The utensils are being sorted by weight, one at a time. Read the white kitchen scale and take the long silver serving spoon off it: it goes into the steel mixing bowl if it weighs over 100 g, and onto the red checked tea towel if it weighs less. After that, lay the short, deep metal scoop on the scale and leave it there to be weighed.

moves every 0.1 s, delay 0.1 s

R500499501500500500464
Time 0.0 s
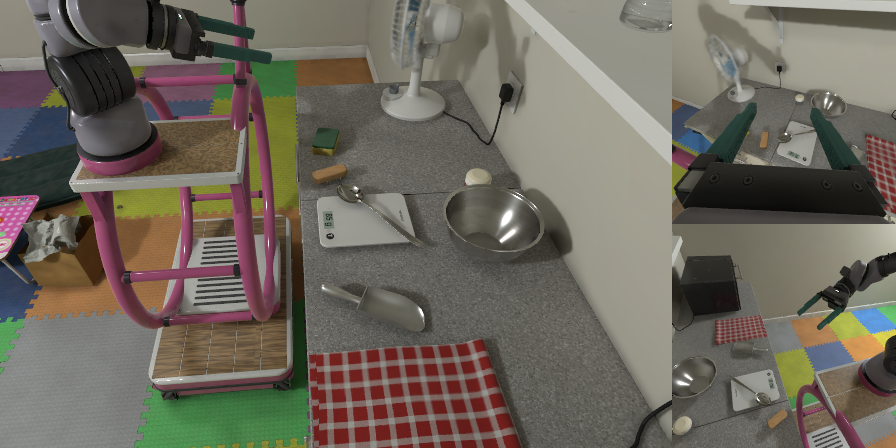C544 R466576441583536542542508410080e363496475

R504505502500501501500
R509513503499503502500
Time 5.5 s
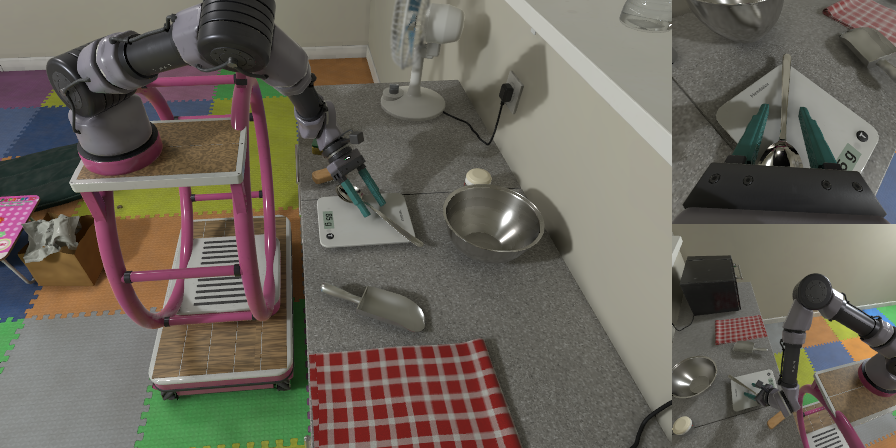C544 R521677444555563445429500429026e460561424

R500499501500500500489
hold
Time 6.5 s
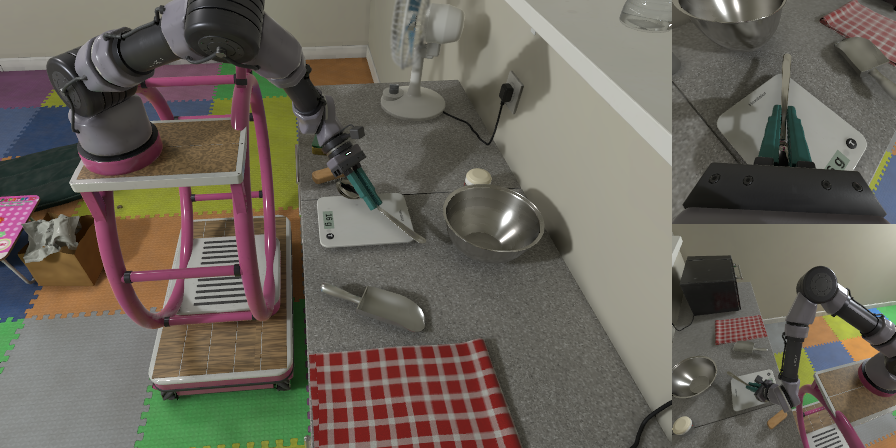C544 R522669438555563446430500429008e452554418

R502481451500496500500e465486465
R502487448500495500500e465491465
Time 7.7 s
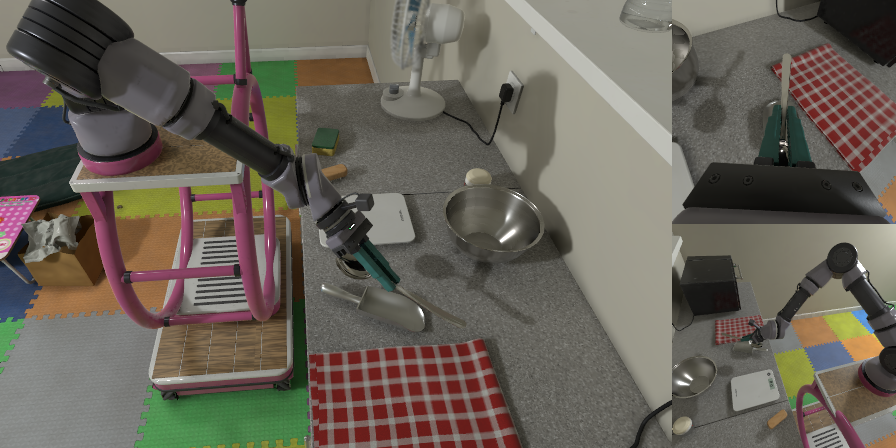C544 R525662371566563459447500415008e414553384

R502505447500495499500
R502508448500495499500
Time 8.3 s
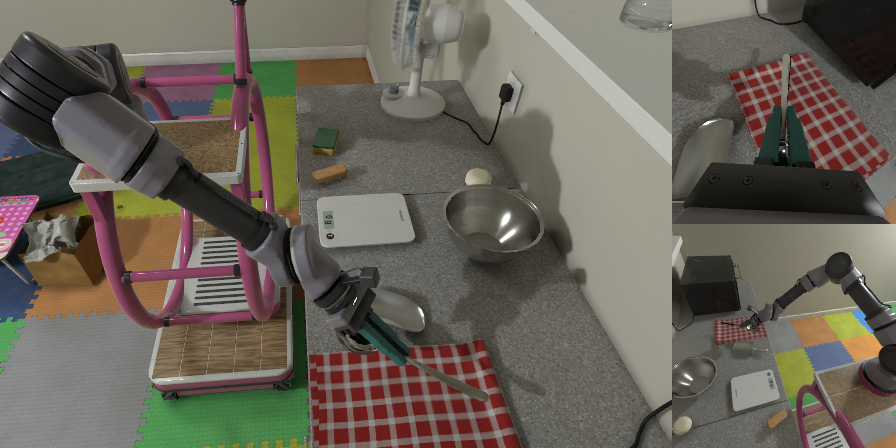C544 R527668338570563466457500410008e409567375

R501512484
R500507495
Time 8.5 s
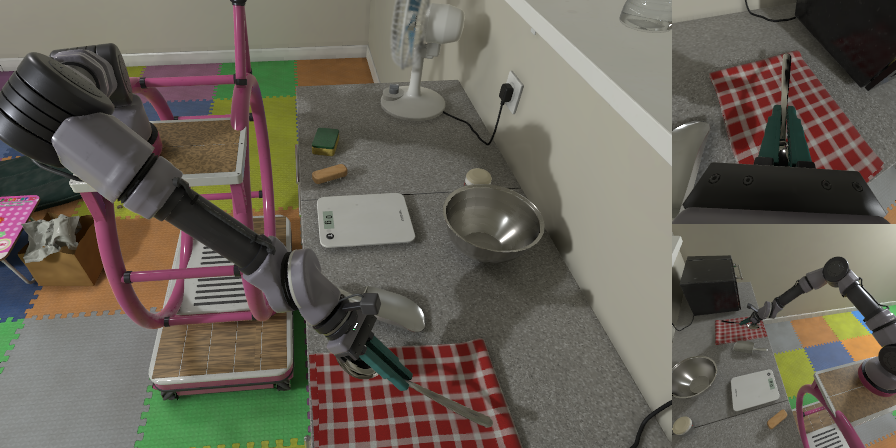C544 R527672333570563467458500409008e410571374

hold
hold
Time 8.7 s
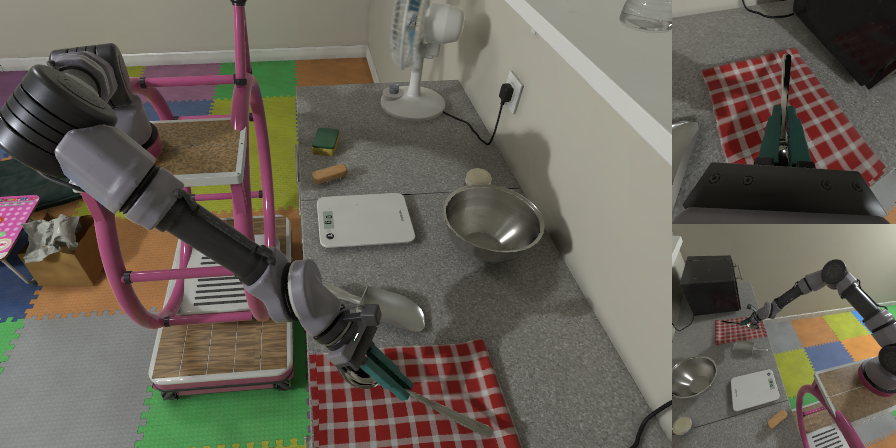C544 R527673332570563467457500410008e410572373

R500498501
R500500501
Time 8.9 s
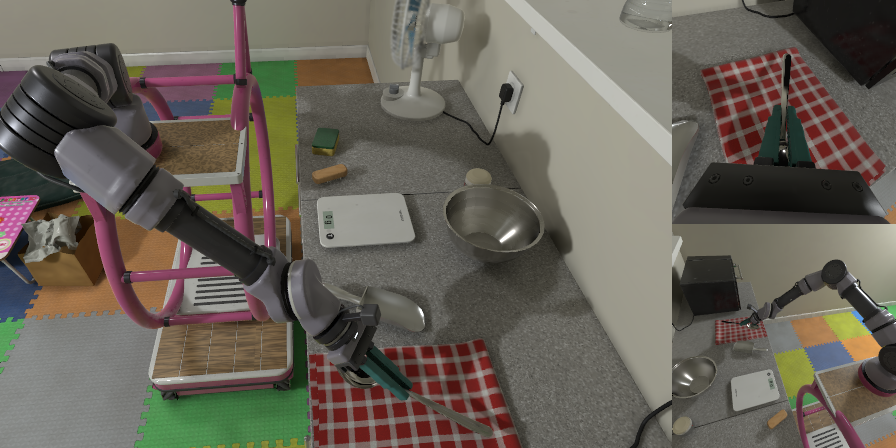C544 R527673332570563467457500410008e410572373

R500505501
R500510501
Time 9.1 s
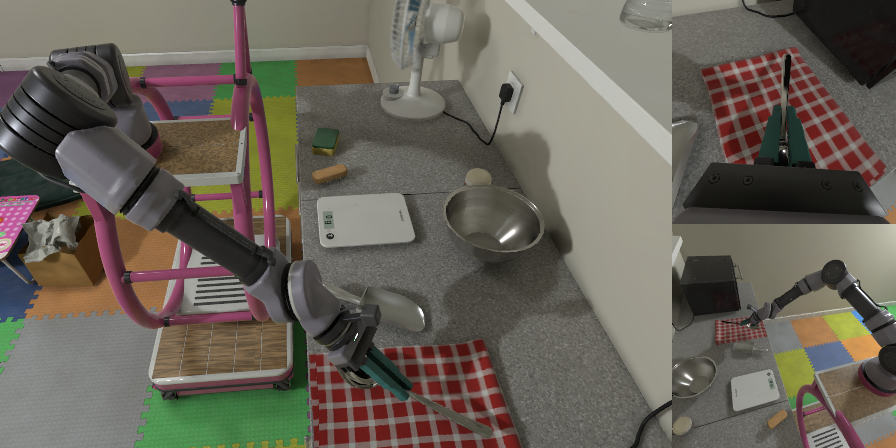C544 R527674332570563467457500410008e410573373

R499512501
R499511501
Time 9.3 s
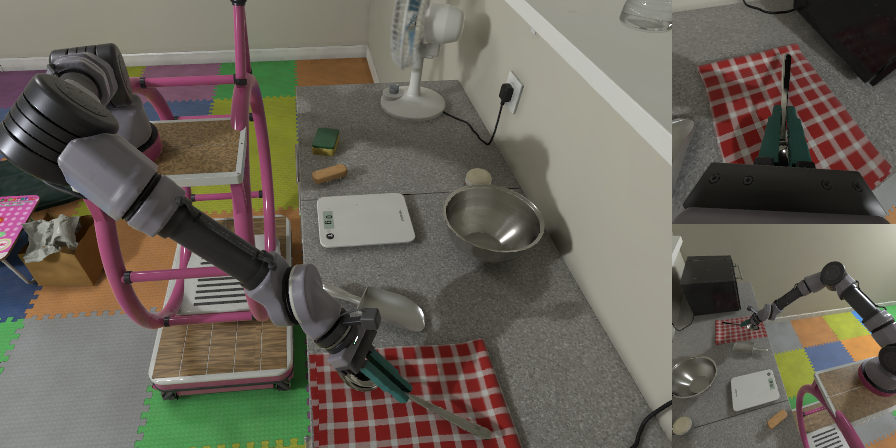C544 R527677332570563467457500410008e410575372

R500508501
R500506501500500500536
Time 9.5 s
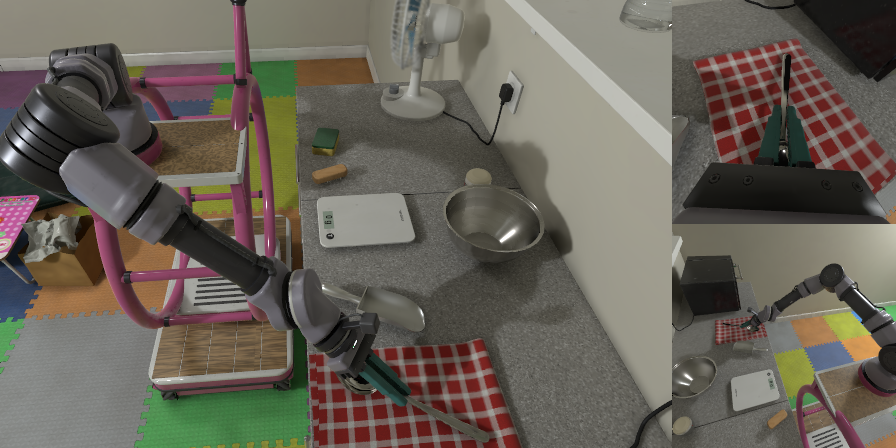C544 R527679332570563467457500410008e409578372

R500503501
R500500501
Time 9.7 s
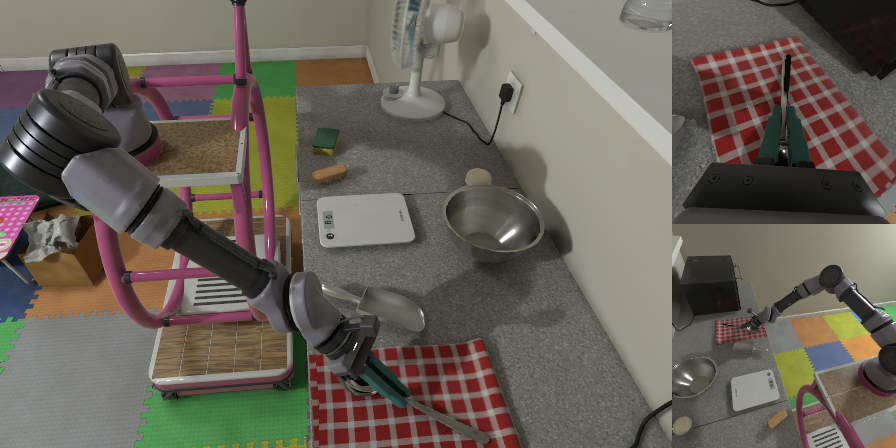C544 R527681331570563467457500410008e409579371

hold
hold
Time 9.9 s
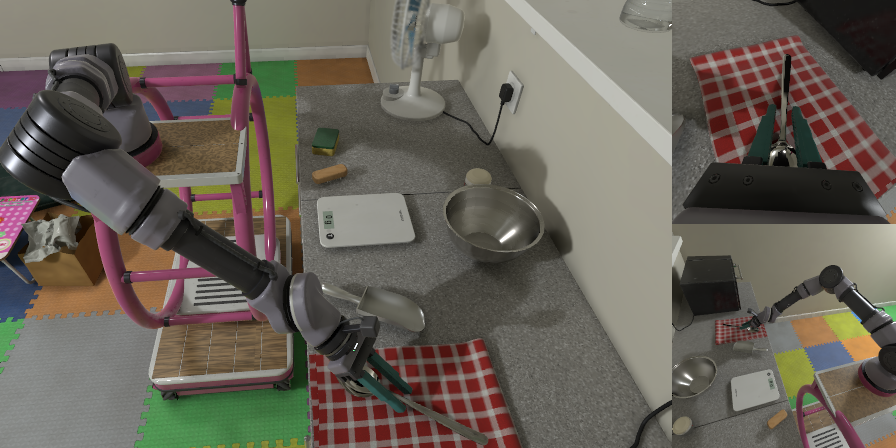C544 R527680332570563467457500410044e410579371

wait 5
R500498502
hold
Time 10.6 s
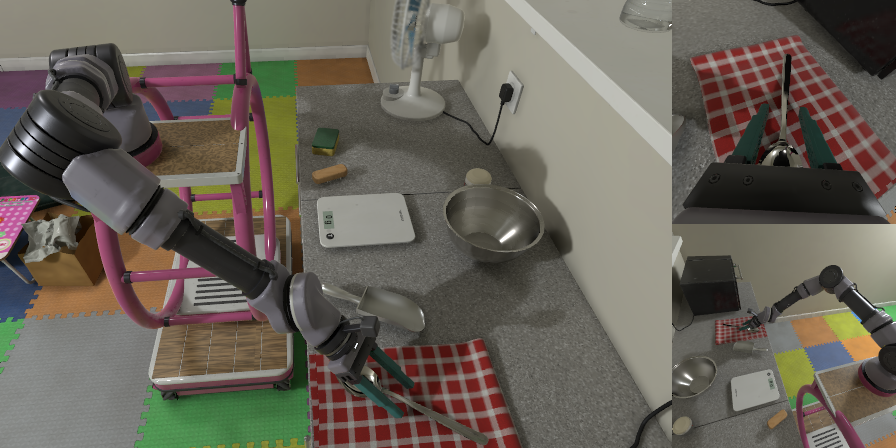C544 R527680332570563467457500410044e410579371

hold
hold
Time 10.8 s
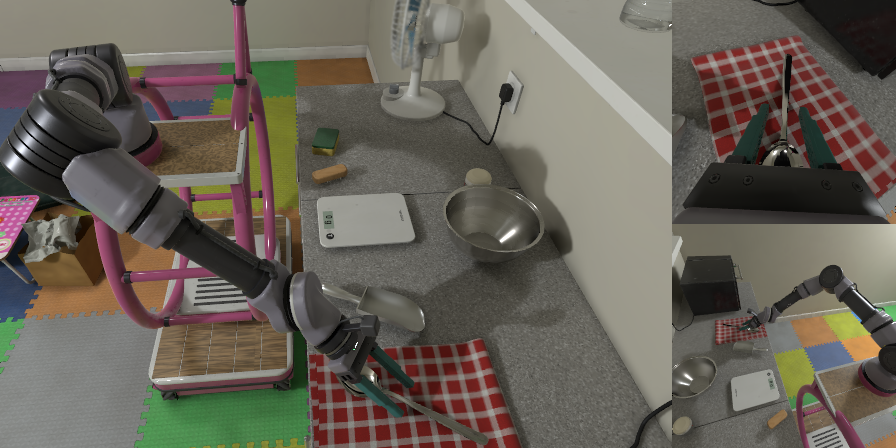C544 R527680332570563467457500410044e410578371

R496490504
R491480508
R484470516
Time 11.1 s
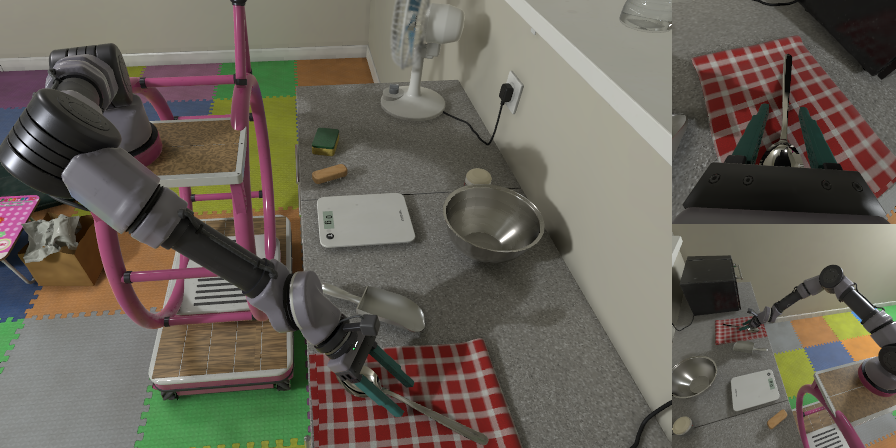C544 R526678333570563467457500410044e408575372

R478468526500499500508
R473469535500498500500
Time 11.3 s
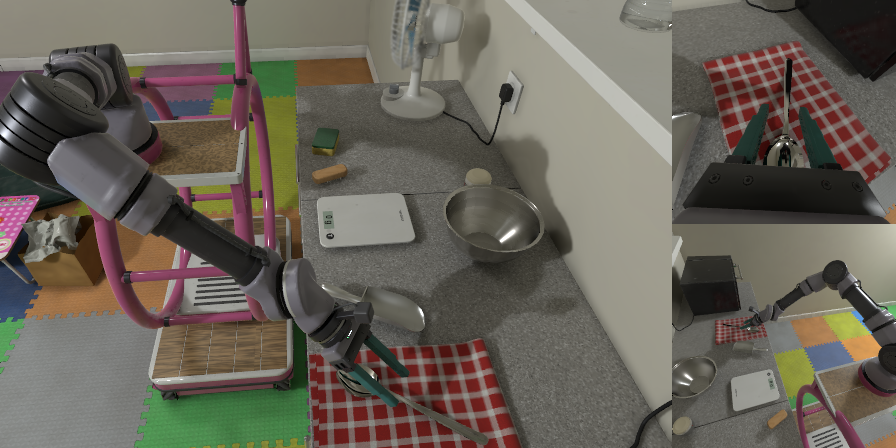C544 R522672337570563467457500410044e403567373

R471474540500498501500
R471479544500498501500e477469509
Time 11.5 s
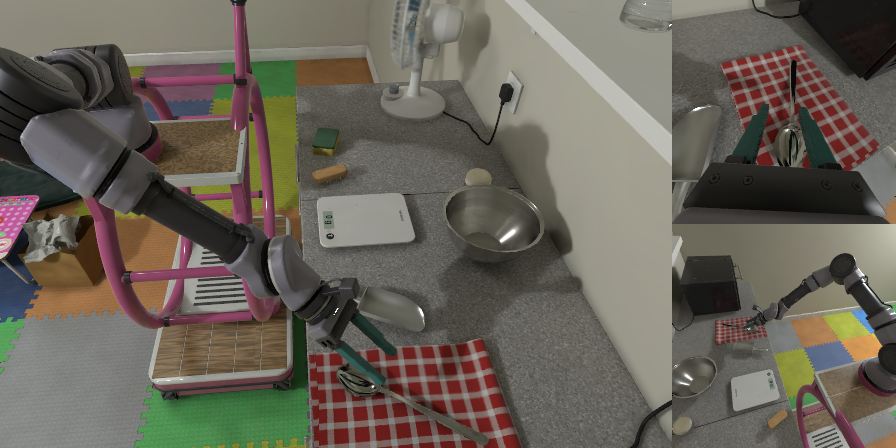C544 R516666344571563468459500409044e397561374

R471484546501498501500
R470488547501497501500
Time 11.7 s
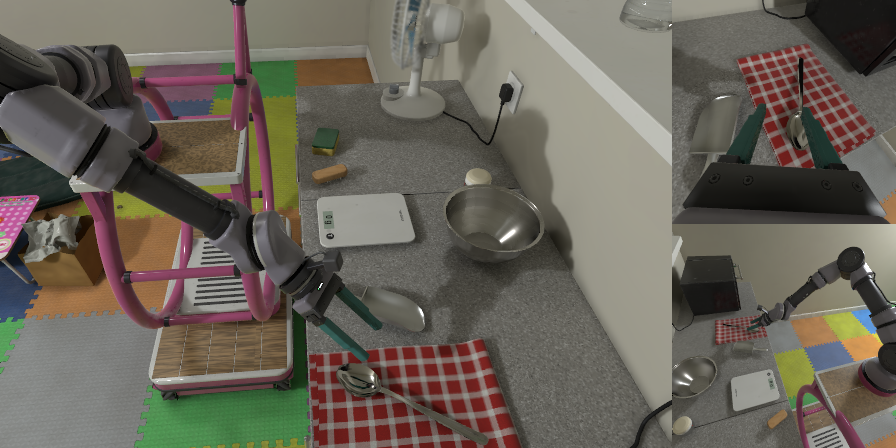C544 R510662354571564469460500408052e392555375

R470491548501497501500
R471494549
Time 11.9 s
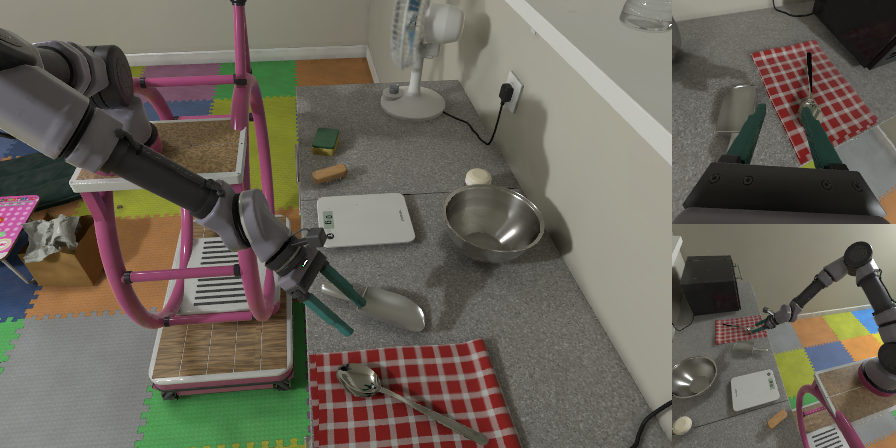C544 R504660363571564471462500408052e387551377

R472497549500498501500
R474503547500498501500
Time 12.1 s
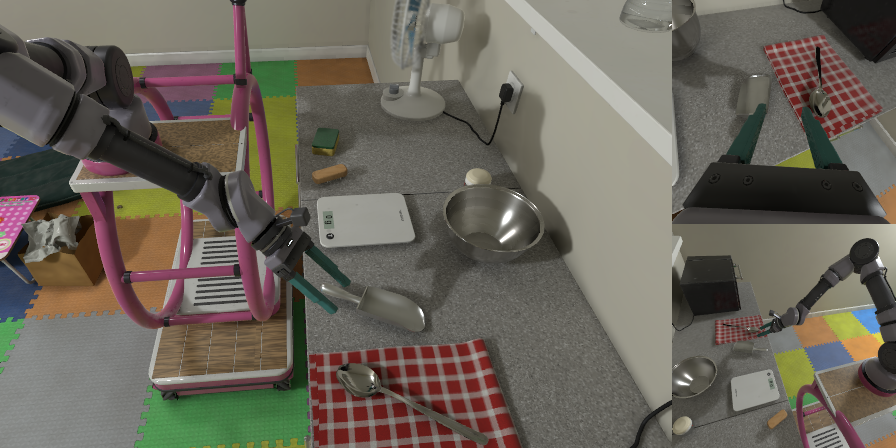C544 R497658374571565472463500407052e384549377

R478507543500498501500
R487512530
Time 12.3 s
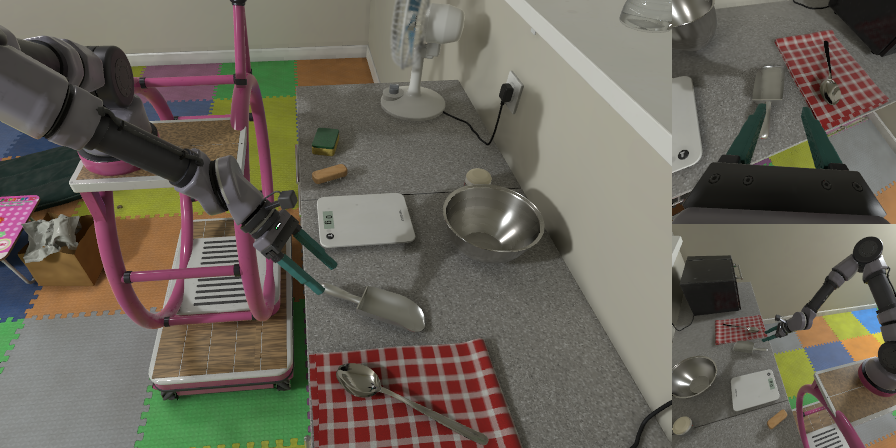C544 R492660384571565473464500407052e383549377

R496513517501499500500
R500509507
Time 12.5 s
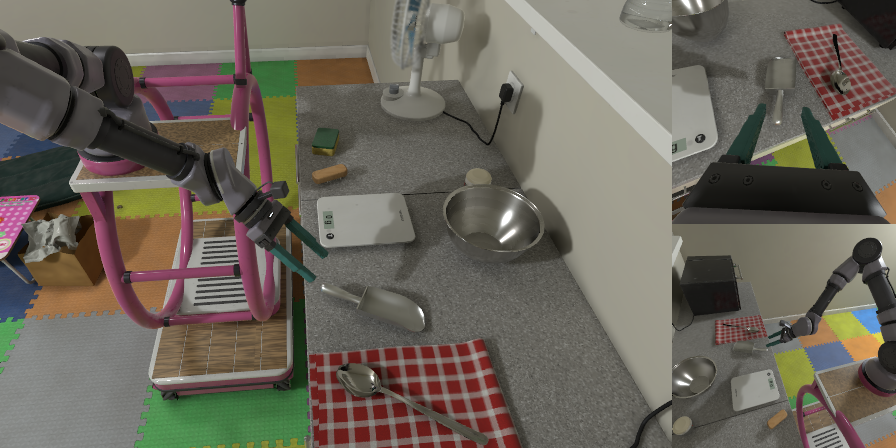C544 R490662389571565473465500406052e384553375

R500502503
hold
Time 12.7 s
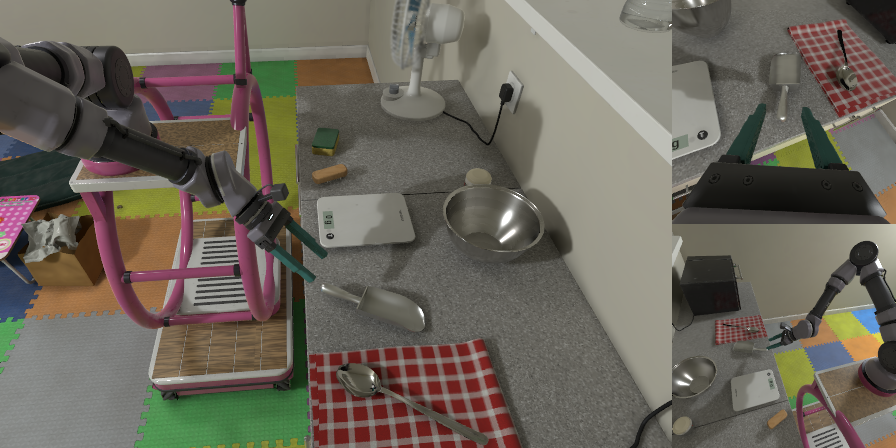C544 R490664390571565474465500406052e384554375

R500499501
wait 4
R501500501
hold
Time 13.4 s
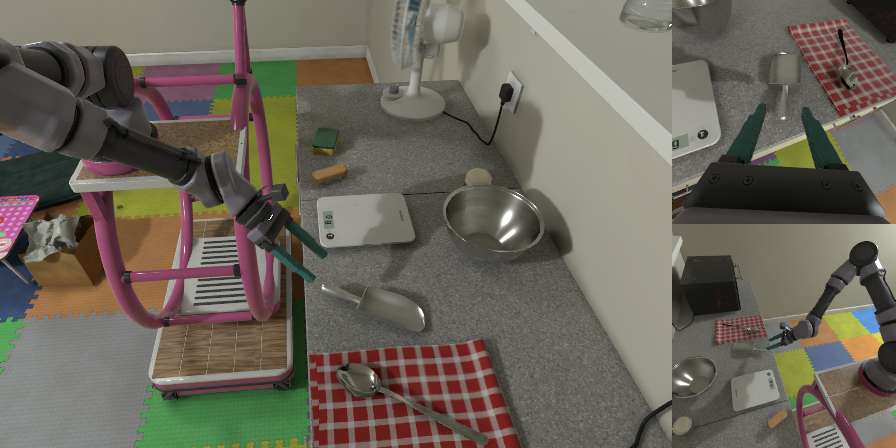C544 R490664390571566474465500406052e384554375

hold
hold
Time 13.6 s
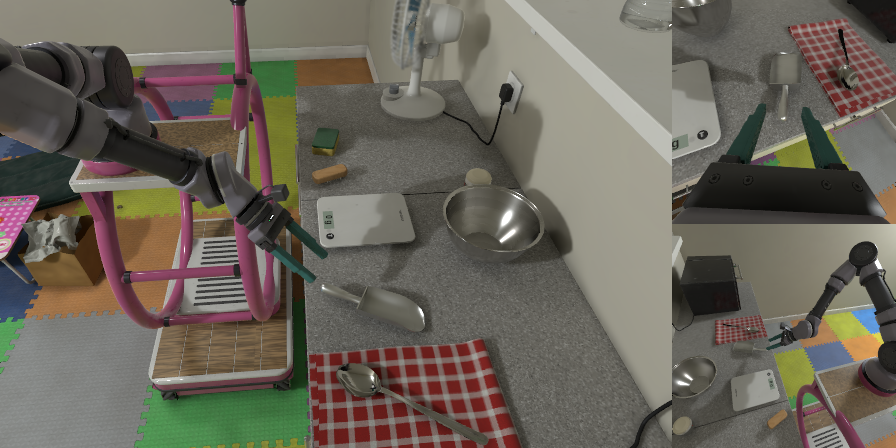C544 R490664390571566474465500406052e384554375

R503506499
R507514497e510513495
R511523496500499500500e514523491
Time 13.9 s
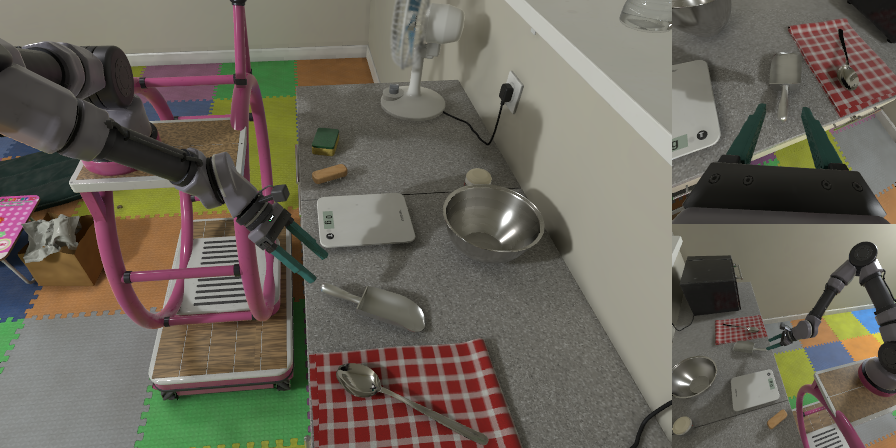C544 R491666389571566474465500406052e386557373

R513528496e514530489
R511525495500499500500e511528490
